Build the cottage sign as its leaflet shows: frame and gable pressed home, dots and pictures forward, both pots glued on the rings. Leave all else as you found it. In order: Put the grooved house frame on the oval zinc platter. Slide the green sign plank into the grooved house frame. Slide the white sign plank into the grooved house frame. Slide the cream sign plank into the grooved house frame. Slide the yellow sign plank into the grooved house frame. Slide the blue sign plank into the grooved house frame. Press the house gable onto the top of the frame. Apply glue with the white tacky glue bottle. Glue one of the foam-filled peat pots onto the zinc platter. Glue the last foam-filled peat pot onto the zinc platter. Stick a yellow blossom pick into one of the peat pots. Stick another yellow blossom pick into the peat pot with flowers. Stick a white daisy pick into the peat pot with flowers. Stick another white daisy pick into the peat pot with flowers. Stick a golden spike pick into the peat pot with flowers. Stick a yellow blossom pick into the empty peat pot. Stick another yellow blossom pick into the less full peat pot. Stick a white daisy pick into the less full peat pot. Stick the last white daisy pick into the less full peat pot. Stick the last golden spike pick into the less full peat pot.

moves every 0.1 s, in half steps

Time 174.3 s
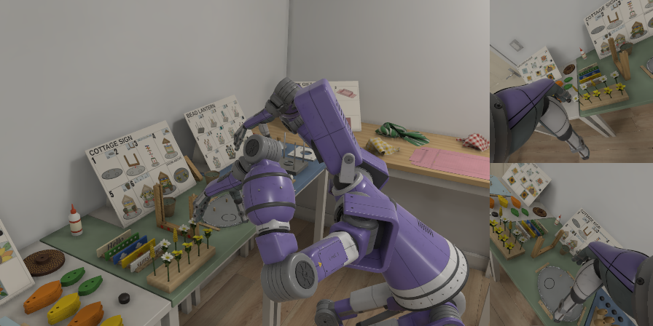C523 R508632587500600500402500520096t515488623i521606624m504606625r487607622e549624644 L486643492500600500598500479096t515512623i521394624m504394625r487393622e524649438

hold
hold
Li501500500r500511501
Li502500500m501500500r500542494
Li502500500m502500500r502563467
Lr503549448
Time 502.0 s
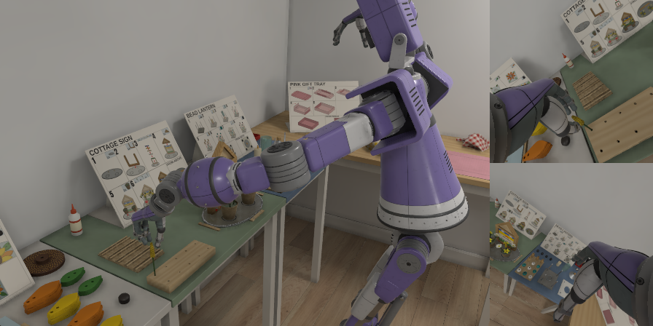C523 R601558670500600500414500552096t515488623i521606624m504606625r487607622e665569665 L436670504500600500585500447023t515472624i524434625m506434625r490460566e522598468

L498536502
L500530500
L500518500
L500506500500500502500
hold
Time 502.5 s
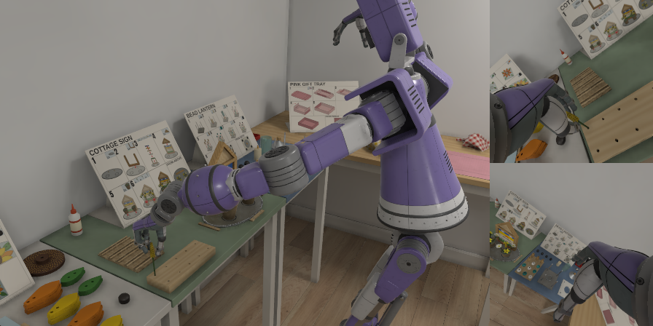C523 R601557670500600500414500552096t515488623i521606624m504606625r487607622e665569665 L436677505499600499585501448023t515472624i524434625m506434625r490460566e522601470

hold
Lt501492500i497507500m498507500
Lt501489500i498507500m497508501
Li498507500m498508500
Li499507500m500506500
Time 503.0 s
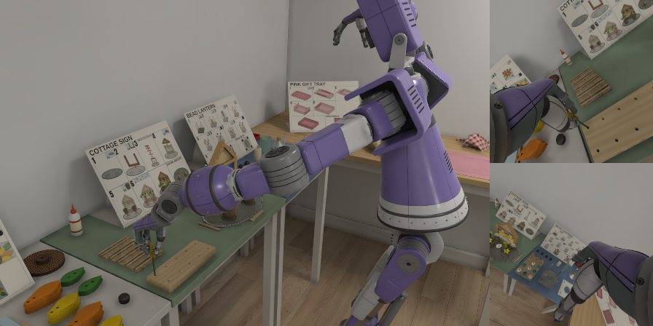C523 R601558670500600500414500552096t515488623i521606624m504606625r487607622e665569665 L436677504499600499585501448007t516463625i521441626m504442626r490460566e522601470

Lt500497500m500505499
Lt500494499i500508499m501507498
Lt500491498i500509498m501508497
Lt500488496i500509496m501509496
Lt499486495i499502499m500509495
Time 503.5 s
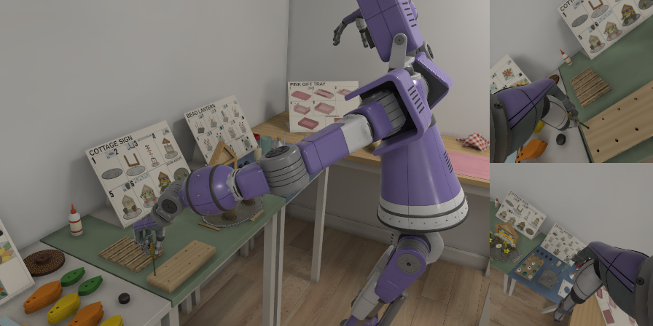C523 R601558670500600500414500552096t515488623i521606624m504606625r487607622e665569665 L436677504498600499585501448003t516464626i522447626m504446626r490460566e522601470

Li499496500
Lt499484494i498495500m500508495
hold
L500498500
L498482500
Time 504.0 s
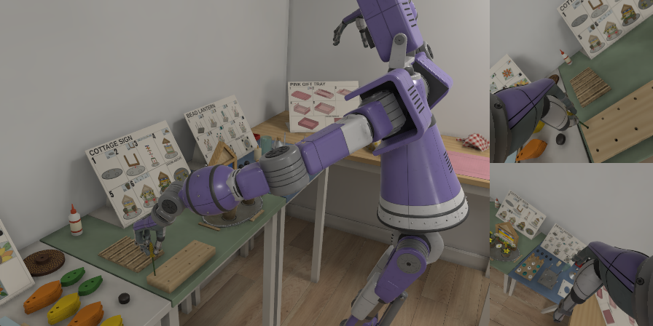C523 R601558670500600500414500552096t515488623i521606624m504606625r487607622e665569665 L436677504499600499585501448003t516460624i520441626m503445625r490460566e522601470

L500464502
L510456517500494500500t495501500i502507499m502502499
L520460536500488498500t493502500m502503499e504466483
L533462561500480498500t492502501m502504499
L542462578502472498500t495498500i500504499m502506498
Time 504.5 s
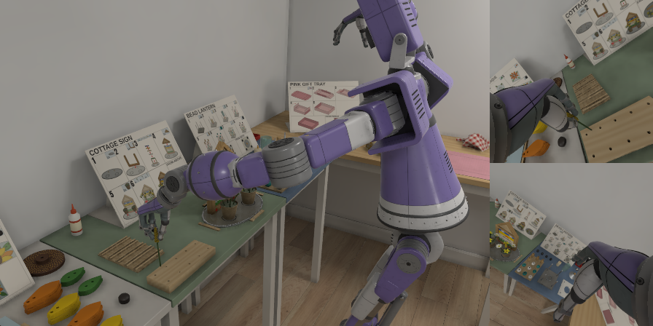C523 R601557670500600500414500552096t515488623i521606624m504606625r487607622e665569665 L440666512499600498590500455005t511465625i522447625m504444626r490460566e523594466

L548464590502468500500t498493499m501508498
L547466588500468500500t501487496m500509496
L548472590502468500500
L548480592502468500500t502493497m498501498
L550488595500466500500t503489496
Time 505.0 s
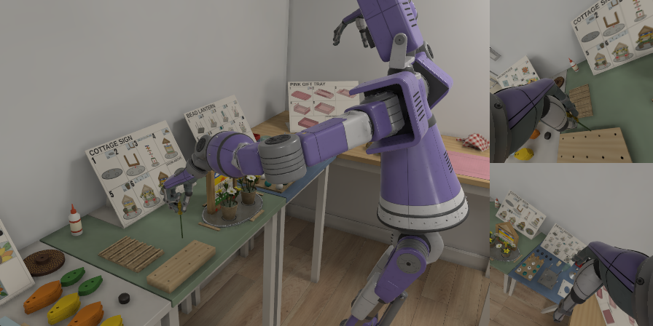C523 R601558670500600500414500552096t515488623i521606624m504606625r487607622e665569665 L454658536499600500599501484003t511464625i522448625m504444626r490460566e520594471

L550492593500468500500t504486495m498502497e469514566
L552496593502468498500t504484494m500505496e468514576
L550500593500468498500t504485495m501509495e471520588
L552506595500470498500t504488496m503512495e476524597
L550506595500470500500e483524602
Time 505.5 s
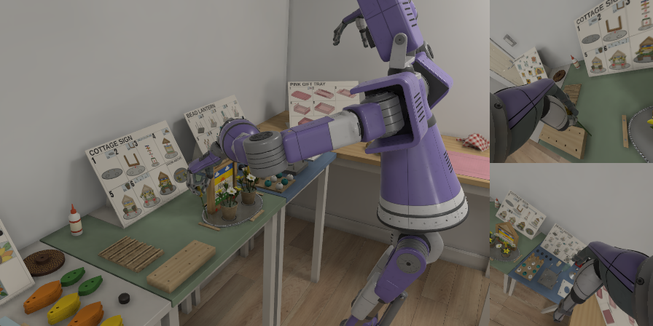C523 R601557670500600500414500552096t515488623i521606624m504606625r487607622e665569665 L467657562500600500599500514000t515458623i523445626m502443625r490460566e512599492

L552510593500468500500e489524610
L552510591500468498500t498505502m501504500e498524611
L550508591500470498500t496507503m501506500e506520614
L550512589500470500500t496508503m501508499e516520613
L543508580500474500500t497503501m501509497e521516600
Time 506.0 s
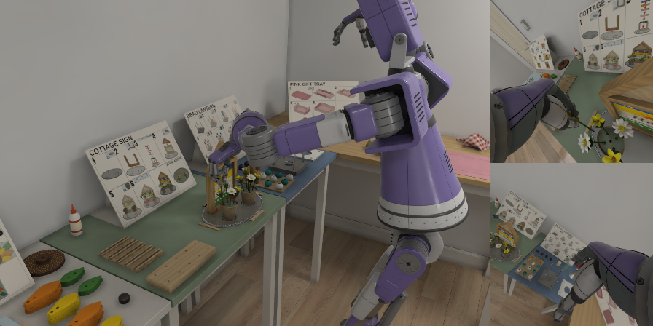C523 R601558670500600500414500552096t515488623i521606624m504606625r487607622e665569665 L481660587500600501590500543004t513466626i523448625m504446627r490460566e512605522

L535508561500482500500t499497499m500507496e520510576
L519506532500490500500t501490496m499501497
L505500510
hold
Lt502490498m501495502
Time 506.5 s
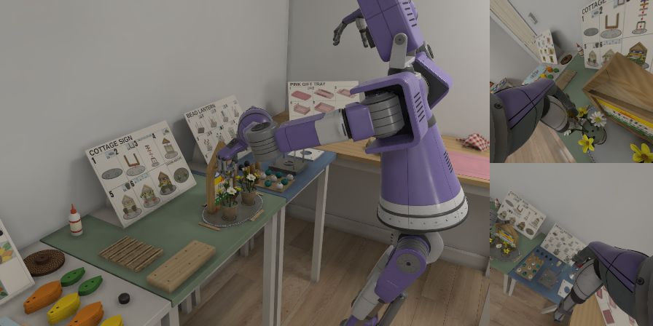C523 R601557670500600500414500552096t515488623i521606624m504606625r487607622e665569665 L485661595500600501586499551003t513465625i522446626m504448624r490460566e515607533

Lt503486497m501493503
Lt504483496m502493504
L500500500500500502500t505483495m501497502
L500500502507500507500t505485495m500504499
L500500502511500513500t505488496m500507498
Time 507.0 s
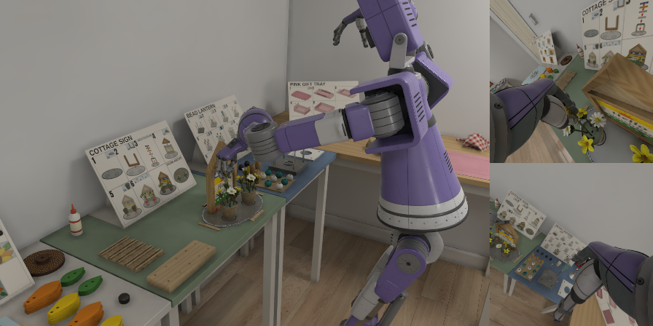C523 R601558670500600500414500552096t515488623i521606624m504606625r487607622e665569665 L485661596498600502586501551002t514457624i523441627m505439628r490460566e515607532

hold
L500500500502500504500
hold
hold
hold
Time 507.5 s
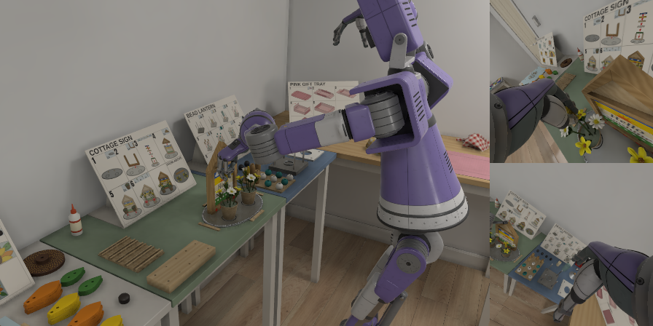C523 R601558670500600500414500552096t515488623i521606624m504606625r487607622e665569665 L485661596493600506586503551002t516458624i523441627m505441628r490460566e515608531

L502500502494500503500
L504498502489498507500
L506498503487498509500
L506498503489498509500
L504498502492500505500
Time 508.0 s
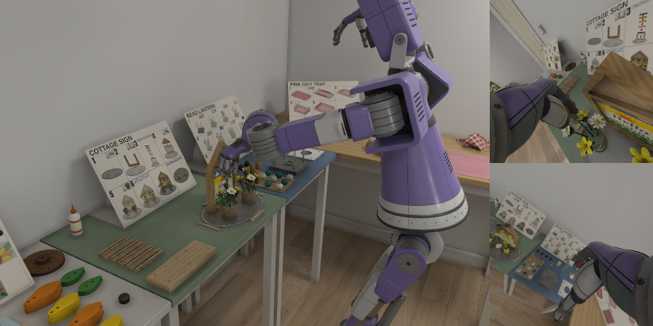C523 R601558670500600500414500552096t515488623i521606624m504606625r487607622e665569665 L486660596487599498585512551002t516458624i523441627m505441628r490460566e516608535

hold
L500500500500500500500
hold
hold
hold
L500506500
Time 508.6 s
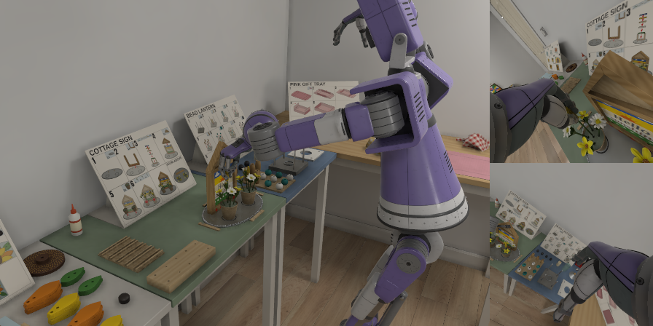C523 R601558670500600500414500552096t515488623i521606624m504606625r487607622e665569665 L486660596487599496585513551002t516458624i523441627m505441628r490460566e516608536

L500510500498500502500
L502512500
L502510502
L500512500498500500500
L500512500
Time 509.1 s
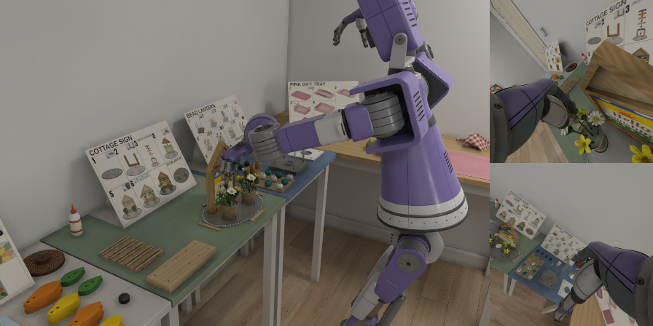C523 R601558670500600500414500552096t515488623i521606624m504606625r487607622e665569665 L486663596486599495585515551002t516458624i523441627m505441628r490460566e517609537

L500510500
L500506500
L500508500
L500510500
L500510500
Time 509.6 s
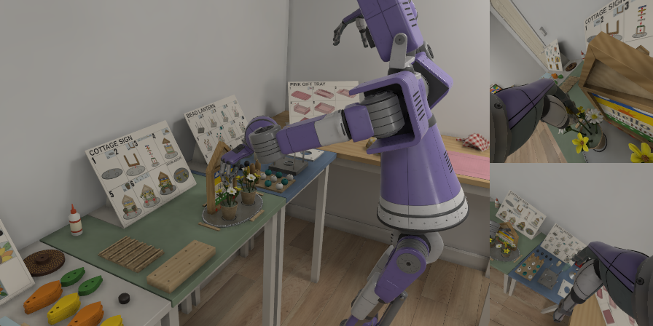C523 R601558670500600500414500552096t515488623i521606624m504606625r487607622e665569665 L486666596486599495585515551002t516458624i523441627m505441628r490460566e518610537

L500510500
L500510500
L500510500
L500510500
L500510500
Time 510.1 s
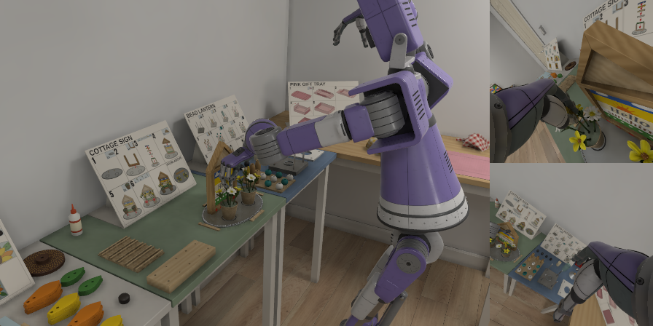C523 R601558670500600500414500552096t515488623i521606624m504606625r487607622e665569665 L486669596486599495585515551002t516458624i523441627m505441628r490460566e518612537

L500510500
L500510500
hold
L500500500t499503500
Lt499506500
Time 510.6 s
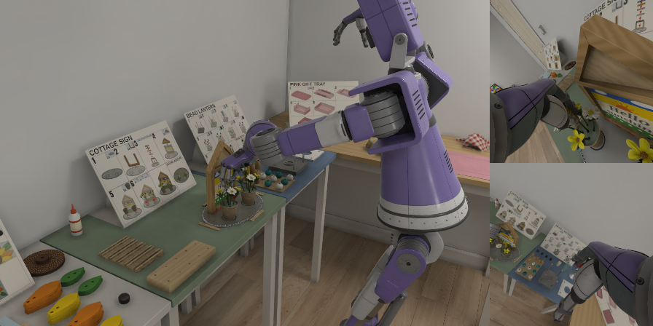C523 R601558670500600500414500552096t515488623i521606624m504606625r487607622e665569665 L486670596486599495585515551004t515461625i523443626m505443628r490460566e519612537

Lt499506500
Lt499502499i499504499m500501500
Lt500497498
Lt501491498i500501500m500501500
Lt502489498i500500499
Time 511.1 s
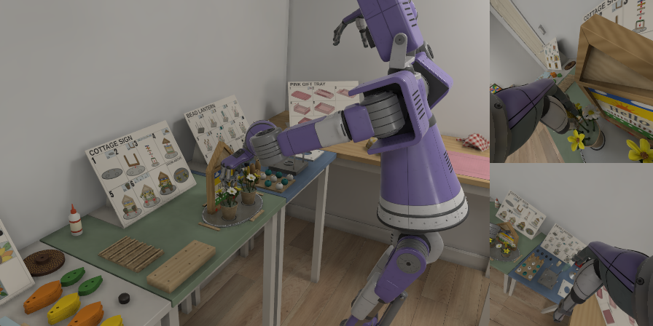C523 R601558670500600500414500552096t515488623i521606624m504606625r487607622e665569665 L486670596486599495585515551004t514464624i523446626m505444628r490460566e519612537

Lt500496500i500501500m500501500
Lt500503500i500501500m500501500
Lt499505500i499501500m500500499
Lt500504500i499499499m500499499
Lt500504500i499498500m500497500
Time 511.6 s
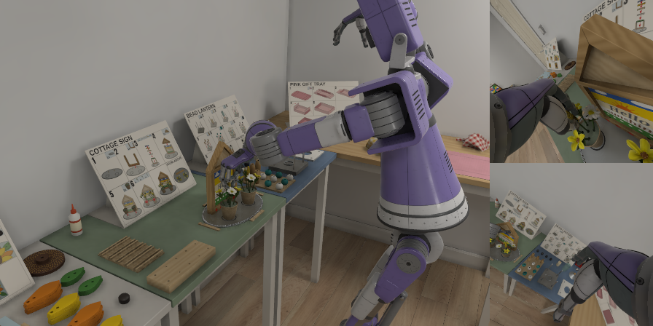C523 R601558670500600500414500552096t515488623i521606624m504606625r487607622e665569665 L486670596486599495585515551009t514468624i522445626m505443627r490460566e519612537

Lt500504500i500496500m500496500
L500484500t500507500i501490500m500490499
L500460500t501504500m501492499
L502444496500502500500t501501500i501494500m501495499
L507442487500506498500i501498500m501500499
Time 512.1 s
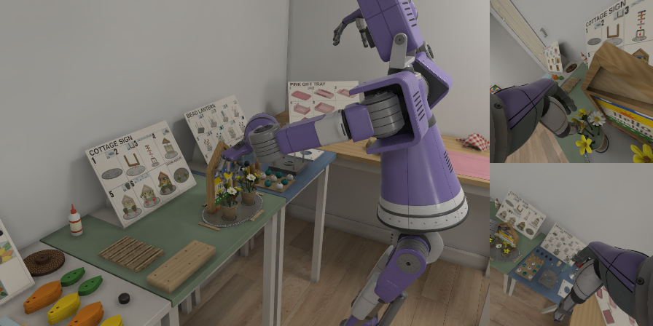C523 R601557670500600500414500552096t515488623i521606624m504606625r487607622e665569665 L487661595486599495586515550024t515473624i523435626m506433626r490460566e517610536

L519450466500518496500
L532458442499530492500t500499500e467470417
L539454430499538490500e464444401
L542446425499542488500e469426395
L544440423499544486500e482434389
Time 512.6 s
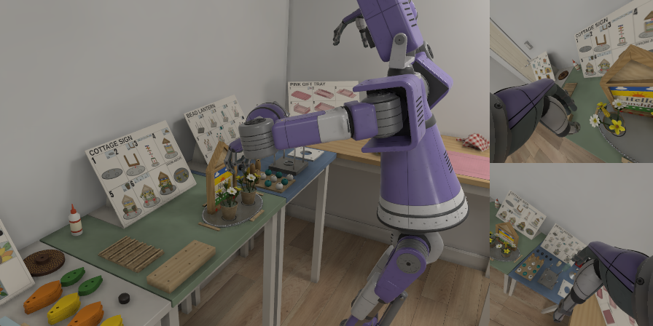C523 R601557670500600500414500552096t515488623i521606624m504606625r487607622e665569665 L496647579492600499598508520023t515472624i523434626m506434625r490460566e509598514

L544440425499544486500e496450386
L538450436501542488500e507462397
L529466449501536490500
L519482468501524492500
hold
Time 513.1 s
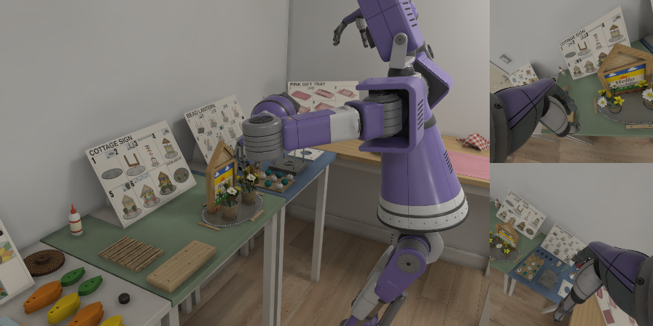C523 R601557670500600500414500552096t515488623i521606624m504606625r487607622e665569665 L505637566500600501599500489023t515472624i523434626m506434625r490460566e511589490

hold
hold
Lt500501500i500499500m500499500
Lt500507500i500493500m500493500
Lt500512500i500488500m500488500
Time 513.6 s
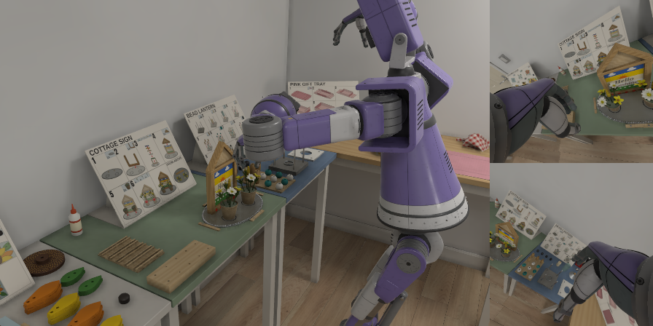C523 R601557670500600500414500552096t515488623i521606624m504606625r487607622e665569665 L505637566500600501599500490031t515476625i524430626m506430625r490460566e511589489

Lt500516500i500484500m500484500
Lt500517500i500483500m500483500
Lt500518500i500483500m500483500
Lt500518500i500483500m500483500
Lt500517498i500487499m500483499
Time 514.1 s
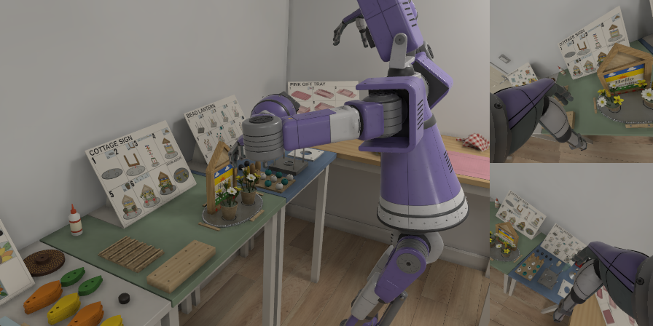C523 R601557670500600500414500552096t515488623i521606624m504606625r487607622e665569665 L505637566500600501599500490087t515504625i524402626m506402626r490460566e511589489

Li500492499
Li500494499m500494500
hold
hold
hold
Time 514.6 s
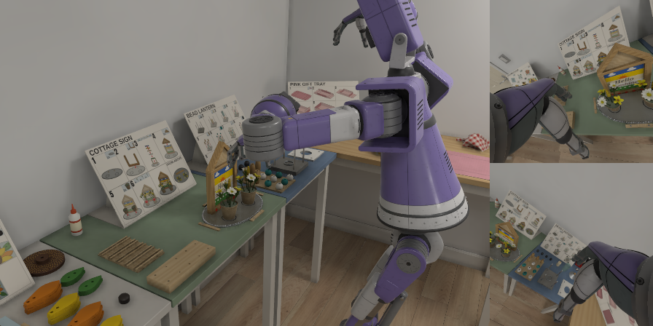C523 R601558670500600500414500552096t515488623i521606624m504606625r487607622e665569665 L505637566500600501599500490096t515512623i524396625m506394626r490460566e511589489

hold
hold
hold
hold
hold
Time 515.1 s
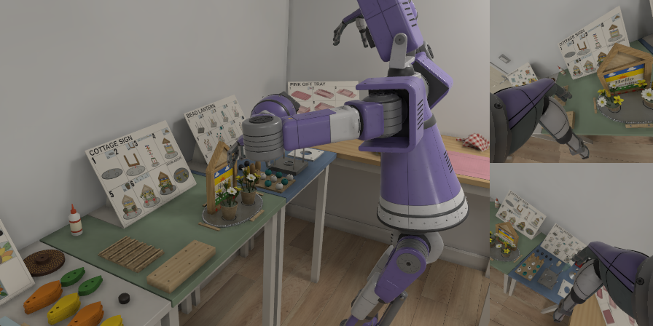C523 R601558670500600500414500552096t515488623i521606624m504606625r487607622e665569665 L505637566500600501599500490096t515512623i524396625m506394626r490460566e511589489

hold
hold
hold
hold
hold
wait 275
done
